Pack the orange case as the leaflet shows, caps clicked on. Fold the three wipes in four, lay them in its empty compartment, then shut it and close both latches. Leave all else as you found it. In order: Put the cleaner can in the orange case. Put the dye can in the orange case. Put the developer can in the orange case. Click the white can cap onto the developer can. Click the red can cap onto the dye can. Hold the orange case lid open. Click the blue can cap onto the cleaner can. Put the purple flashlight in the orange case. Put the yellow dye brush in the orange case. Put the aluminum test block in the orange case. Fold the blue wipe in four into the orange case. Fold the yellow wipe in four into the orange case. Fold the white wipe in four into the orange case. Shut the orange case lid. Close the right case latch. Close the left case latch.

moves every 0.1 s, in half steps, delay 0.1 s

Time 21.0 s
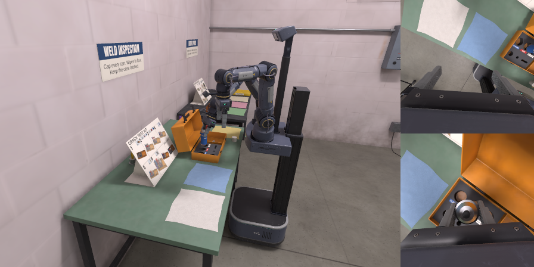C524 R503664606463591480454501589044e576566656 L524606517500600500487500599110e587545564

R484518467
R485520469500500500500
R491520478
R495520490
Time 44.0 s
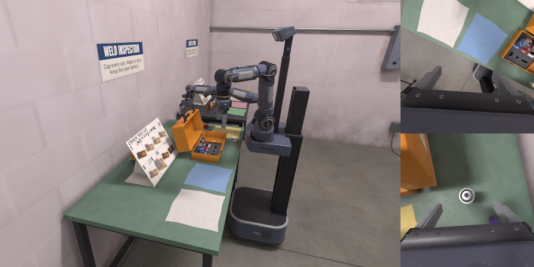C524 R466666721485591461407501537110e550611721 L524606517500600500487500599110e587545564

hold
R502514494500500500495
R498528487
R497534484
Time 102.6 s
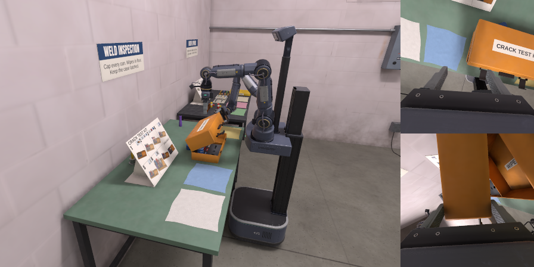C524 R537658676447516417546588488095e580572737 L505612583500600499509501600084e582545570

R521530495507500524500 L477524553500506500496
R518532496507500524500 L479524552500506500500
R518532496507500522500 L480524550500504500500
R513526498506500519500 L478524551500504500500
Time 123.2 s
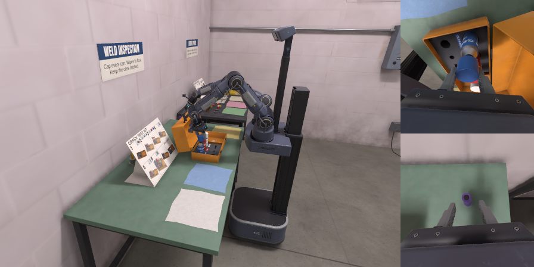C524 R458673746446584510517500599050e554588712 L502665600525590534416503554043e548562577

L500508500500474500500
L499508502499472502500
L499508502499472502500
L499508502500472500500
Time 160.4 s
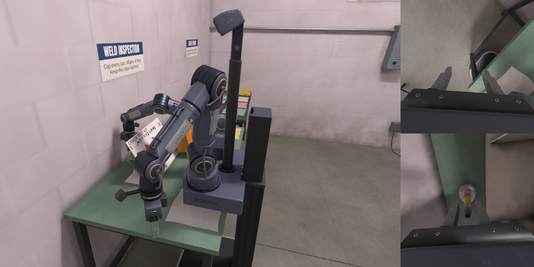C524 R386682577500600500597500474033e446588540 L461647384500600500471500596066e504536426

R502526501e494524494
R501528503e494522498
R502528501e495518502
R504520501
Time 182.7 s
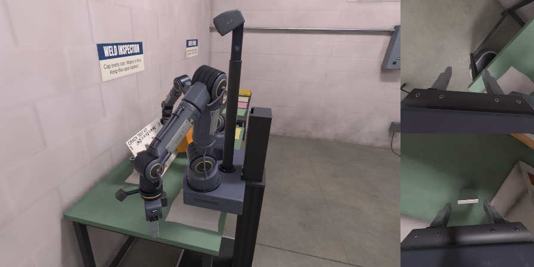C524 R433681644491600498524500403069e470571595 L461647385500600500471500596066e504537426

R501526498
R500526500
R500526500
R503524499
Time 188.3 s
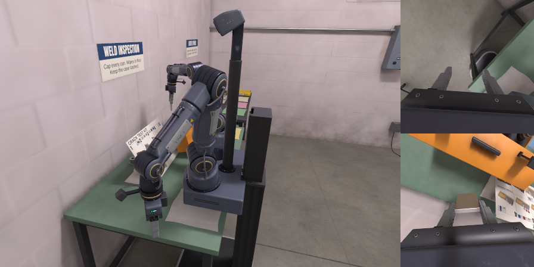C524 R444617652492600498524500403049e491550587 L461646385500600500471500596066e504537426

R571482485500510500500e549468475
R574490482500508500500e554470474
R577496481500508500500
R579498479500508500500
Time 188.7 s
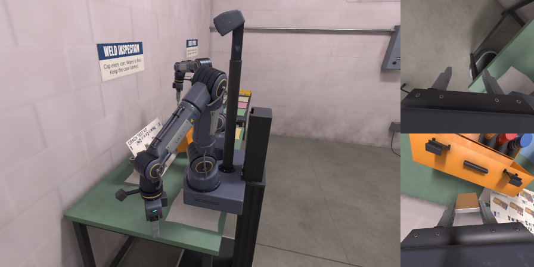C524 R459613650492600499518500402049e502543583 L461647385500600500471500596066e504537426

R581498480500508500500
R579498479500510500500
R582500478500510500500
R579502479500508500500
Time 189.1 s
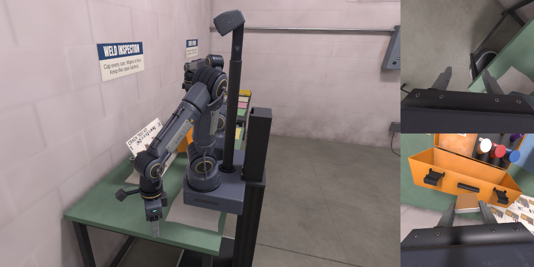C524 R476613645491600500511501401049e519538579 L461646385500600500471500596066e504537426

R576506478498508499500
R572512477498510499500
R566522477500512500500
R564530476500514500500
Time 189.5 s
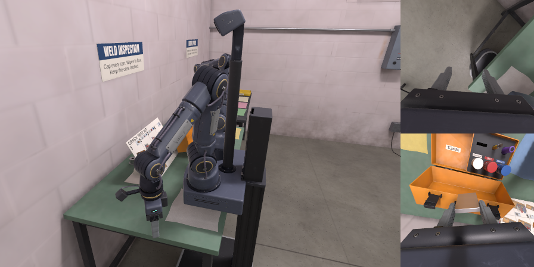C524 R491614641491600500505500400049e538538576 L461646385500600500471500596066e504537426

R558536474500514500500
R556542473500516500500
R554546473499516497500
R554548473499516497500e538508482
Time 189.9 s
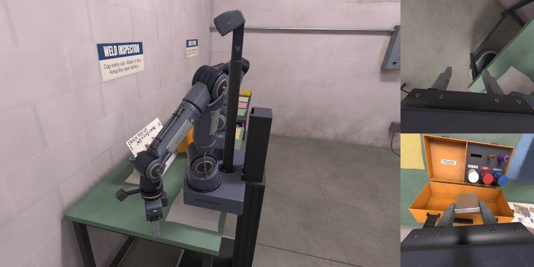C524 R506623636491600501493500400049e552541573 L461646385500600500471500596066e504537426

R552548474500514500500
R552550474500514500500
R547550474500516500500
R540552476500514500500
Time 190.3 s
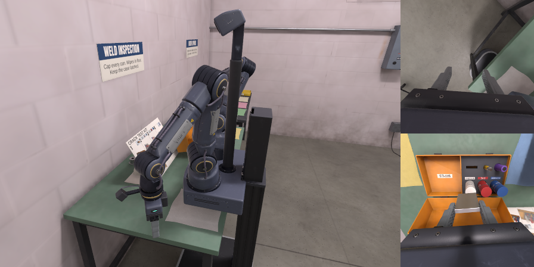C524 R517634630492600502482500402049e559542568 L461646385500600500471500596066e504537426

R530550481500508500500
R525552483e493500508
R517554487e488498517
R513554488e479498524
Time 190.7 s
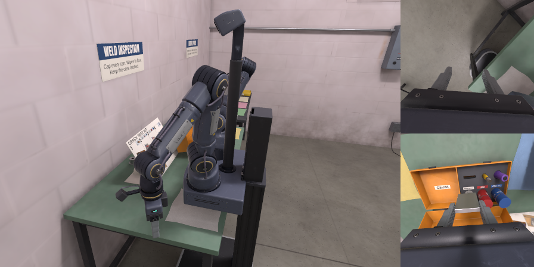C524 R525646625492600502475500403049e559542568 L461646385500600500471500596066e504537426

R508554488e472496530
R508554490e471500534
R506550494e477504536
R506546494e491510537
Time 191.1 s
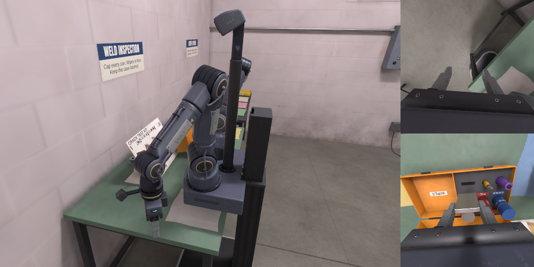C524 R527658623492600502475500403049e553541574 L461646385500600500471500596066e504537426

R506540496e505514534
R504538495e512518532
R501534496e513520528
R501530498
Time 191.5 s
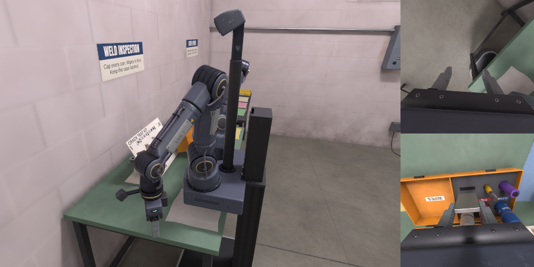C524 R528666622492600502475500403049e554545582 L461646385500600500471500596066e504537426

R502528501
R502526501
R500526500
R498524499
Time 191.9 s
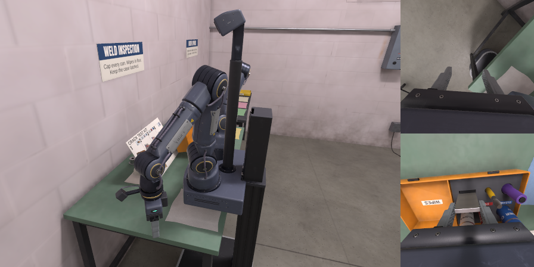C524 R528674622492600502475500403049e556549587 L461646385500600500471500596066e504537426

R501516498
hold
hold
hold
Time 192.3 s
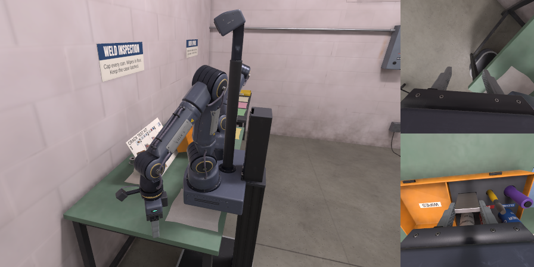C524 R528678622492600502475500403049e557551591 L461646385500600500471500596066e504537426

hold
hold
R498500499
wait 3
R498502499
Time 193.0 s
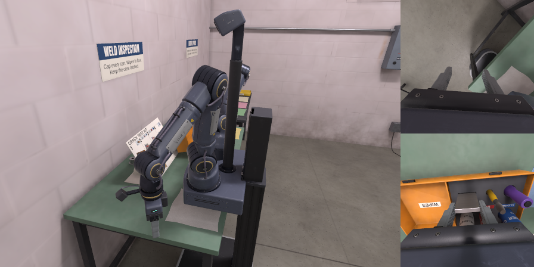C524 R528678622492600502475500403049e557551591 L461646385500600500471500596066e504537426

R497506501
R497508501
R500508500
R501510498
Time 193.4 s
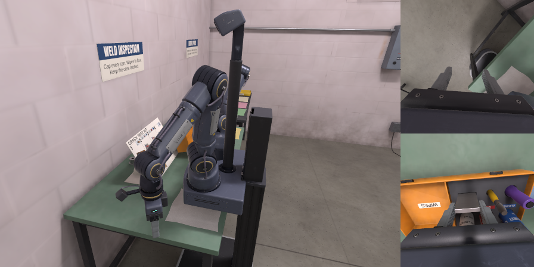C524 R528679622492600502475500403049e557552592 L461646385500600500471500596066e504537426

R501510498
hold
R500500500
hold
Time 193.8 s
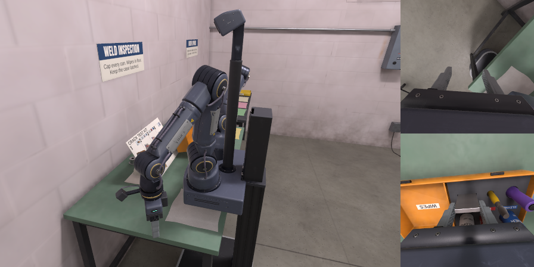C524 R528681622492600502475500403049e557553594 L461646385500600500471500596066e504537426

hold
R500508500
R500516500
R500518500
R500518500
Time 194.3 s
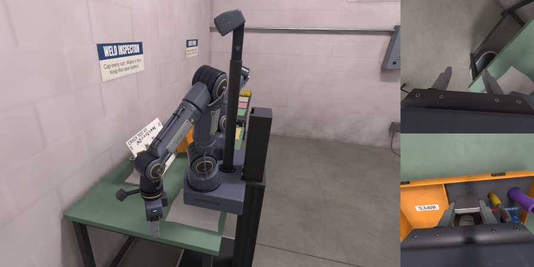C524 R528684622492600502475500403049e558555596 L461646385500600500471500596066e504537426

R500518500
R500518500
R500510500
hold
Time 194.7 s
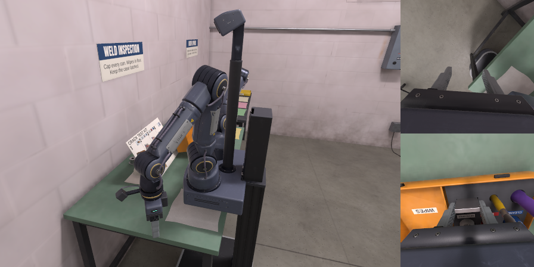C524 R528688622492600502475500403049e557558599 L461646385500600500471500596066e504537426

hold
R501500498500500500510
R501500498500500500509
hold
R500498500
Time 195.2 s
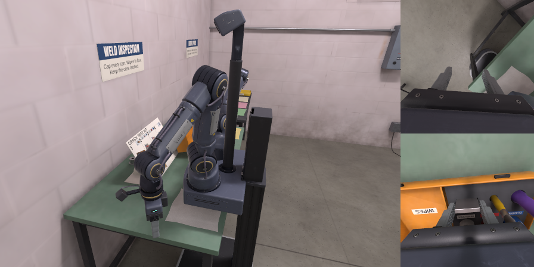C524 R528688622492600502475500403058e557558600 L461646385500600500471500596066e504537426

hold
hold
hold
hold
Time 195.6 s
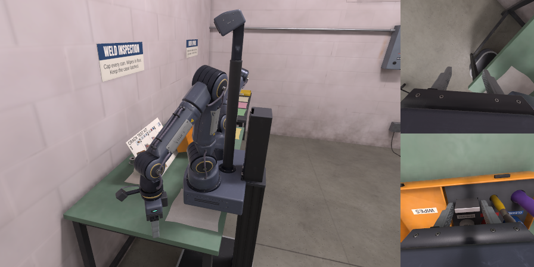C524 R528688622492600502475500403058e557558600 L461646385500600500471500596066e504537426

hold
hold
hold
hold
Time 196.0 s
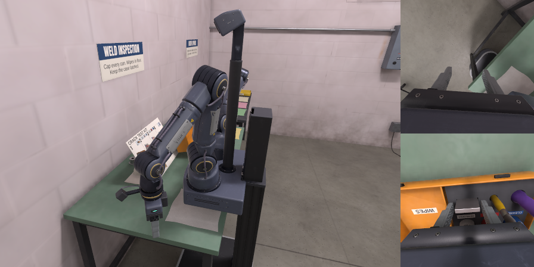C524 R528688622492600502475500403058e557558600 L461646385500600500471500596066e504537426

hold
hold
hold
R500476500
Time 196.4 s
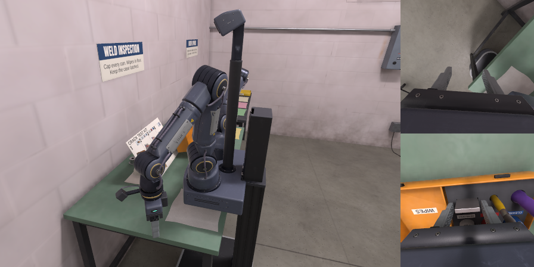C524 R528688622492600502475500403058e557558600 L461646385500600500471500596066e504537426

R500452500
R499442497
R499446497500498500497
R499450497501490498500
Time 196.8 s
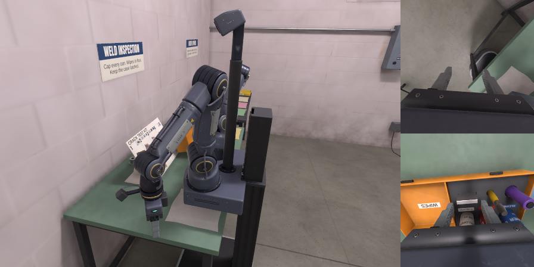C524 R528678622492600502475500403058e557552592 L461646385500600500471500596066e504537426

R497450497499480497500
R496454494499476497500
R496456494499474497495
R493460491499474497494e485478465
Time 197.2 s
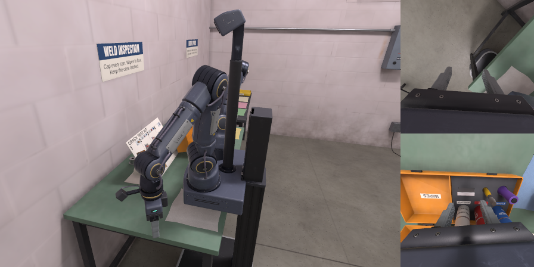C524 R527668621494600501490500401052e553545583 L461646385500600500471500596066e504537426

R488464487501474498495
R484470479500472500500
R480474474500468500500
R477478470501466498500
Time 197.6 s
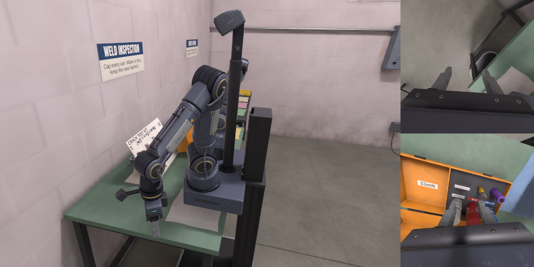C524 R524660617495600500511500401047e551541575 L461646385500600500471500596066e504537426

R475482468501468498497
R472484467500468500500
R472484467500468500500
R472484465501468498500
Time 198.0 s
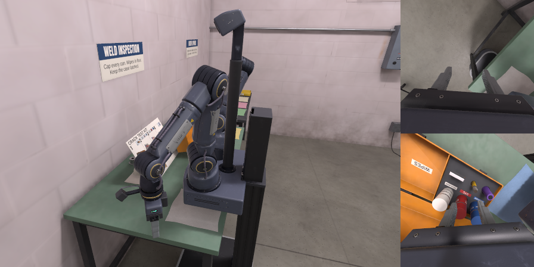C524 R519656610496600499535501406044e557542570 L461646385500600500471500596066e504537426

R470484464501468498496
R472484465500468500500e529514496
R472486465500466500500e528514499
R472486465501466498500e520512503
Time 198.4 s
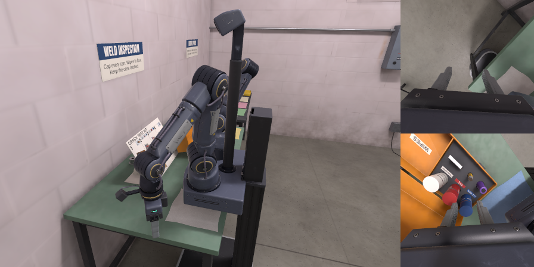C524 R513653602497600499558501418040e562544568 L461647385500600500471500596066e504537426

R472486467501468498496
R472484467500468500500
R470484464500466500500
R470484464500468500500
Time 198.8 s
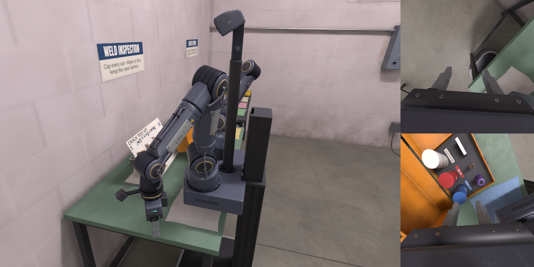C524 R506649594499600500576501435036e566546569 L461646385500600500471500596066e504537426

R470486464501468498497
R472486465501468498500
R473486467500470500500
R484490479500480500500
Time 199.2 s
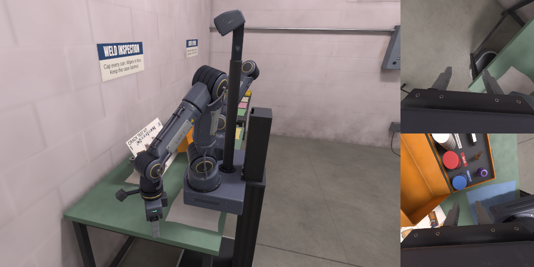C524 R500646586500600501590500456033e566547572 L461646385500600500471500596066e504537426

hold
R500500500
hold
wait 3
R499500502
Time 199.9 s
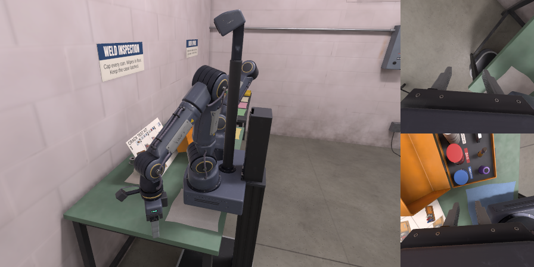C524 R499645585500600501592500461033e565547573 L461646385500600500471500596066e504537426

hold
hold
hold
B498500500
B490499500
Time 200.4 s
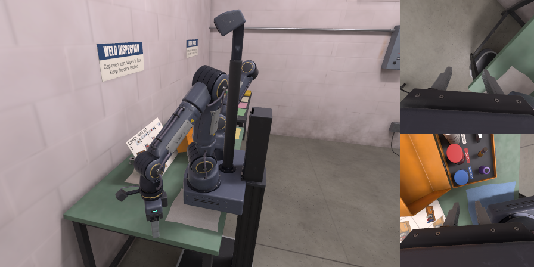C524 R499645585500600501592500461033e565547573 L461646385500600500471500596066e504537426

B479498500
B467496500
B457495500
B450494500
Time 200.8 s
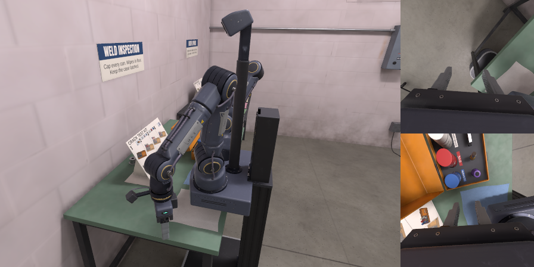C524 R506645584500600501592500461033e574547572 L469647383500600500471500596066e512537425

B443494500
B438493500
B436493500
B434493500
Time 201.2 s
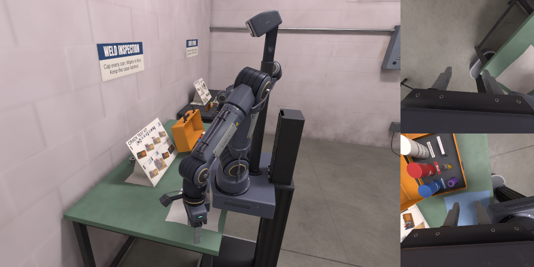C524 R534645580500600501592500461033e597547568 L497647379500600500471500596066e536537421

B435493499
B438493499
B445493500
B451494500
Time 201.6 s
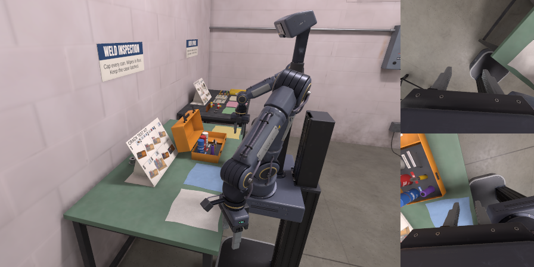C524 R562645576500600501592501461033e625547564 L525646375500600500471500596066e564537417

B460496500
B471497500
B481498500
R497500501498500499500 B492499500
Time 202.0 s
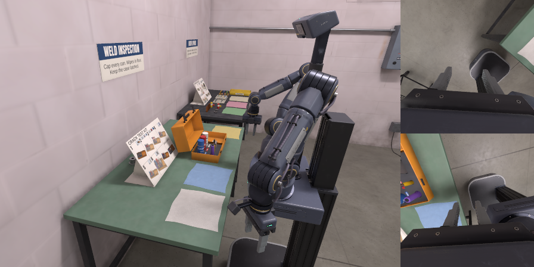C524 R578645573500600501592501461033e643547562 L541646373500600500471500596066e582537414

hold
hold
hold
hold
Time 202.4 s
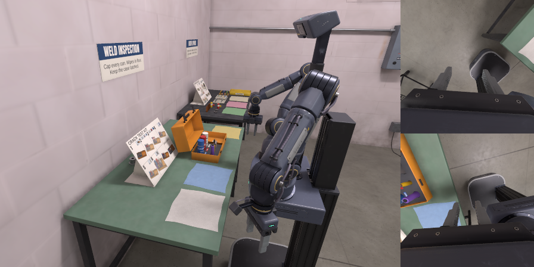C524 R579645573500600500592500461033e645547561 L541647373500600500471500596066e584537414

R487510493 L497504533500514500500
R472522488500498500500 L492510565500528500497
R469526487500496500500 L490512577500534500500
R469526485500496500503 L490512577500534500500
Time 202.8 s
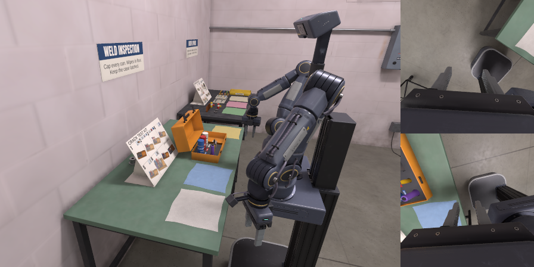C524 R575648572500600500592500462033e640544563 L540648382500600500484500599066e587537415

R469526485 L490512577500536500500
R469526485500498500500 L489512579502536501497
R469524485499496502500 L490512577502534501500
R467526484499496502500 L490512577500534500500
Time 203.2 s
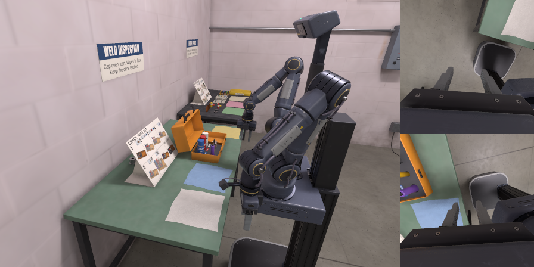C524 R569654568500600500593500464036e625540565 L538651399500600500511500599060e592538414

R469526485 L490512575500532500500
R469524485500498500500 L490512575502534501497
R469524485500496500500 L490512575502534501500
R469524485499496502503 L490512575502534501500
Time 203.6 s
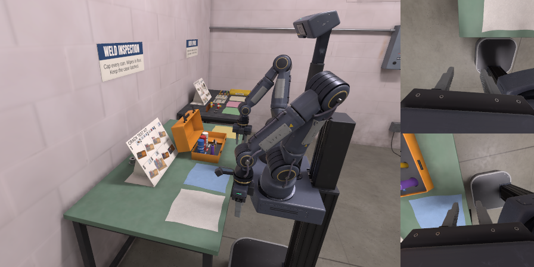C524 R562660565500600500594500466036e608537565 L535654416500600500536501593057e589538412

R471526486 L492512578500534500500
R471526486500498500500 L492512578500534500497
R473526486500496500500 L492512578503534499500
R475528487 L490512577503534499500
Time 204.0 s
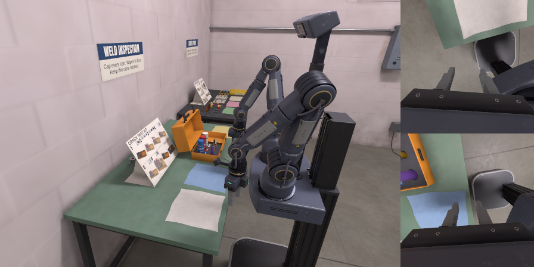C524 R555666561500600500595500468038e593538564 L533656433500600499559501581054e580538411

R480530491 L491512573502532501500
R486532493 L491512573502532501497
R490534492 L492514576502534501496
R489536494 L494516572500534500500
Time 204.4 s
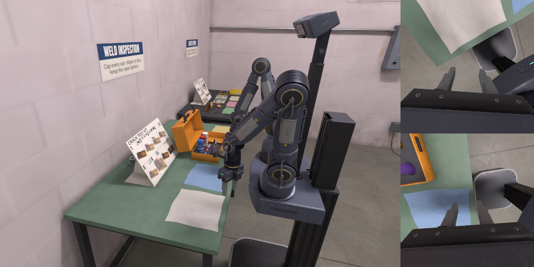C524 R551673559500600500595500469039e580541562 L530659449500600500577500563050e565538414

R491538495 L497516569500534500500
R493538495 L499518568502532501497
R494536494 L501520562502532501500
R494536494 L501520562502532501500
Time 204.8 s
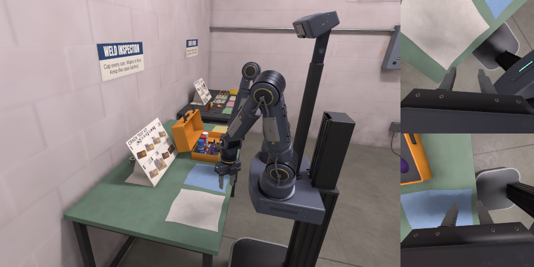C524 R548681558500600500595500469039e566546561 L529663464500600500591500542047e550540423

R492538493 L504520561500532500500
R491534495 L502520560500532500497
R497520497 L502522560502534501500
R501506498500498500500 L504522561502534501500
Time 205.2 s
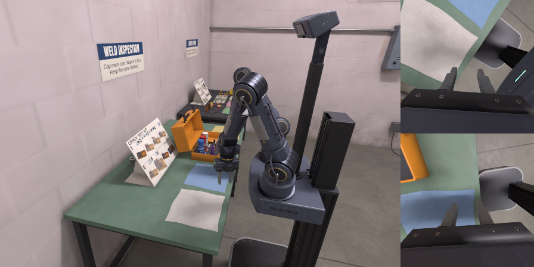C524 R546689557500600500595500469039e555552558 L529668478500600499598500518044e539543435

L505520559500532500500
L502522560500532500500
L502522560502532501500
L503522558502532501497
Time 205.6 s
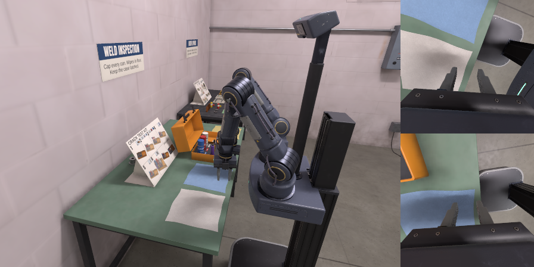C524 R546690557500600500595500470039e554553558 L529673491500600500600500493044e531548447

L503524550500532500496
L504526544500530500500
L504526537502520501500
L504528531
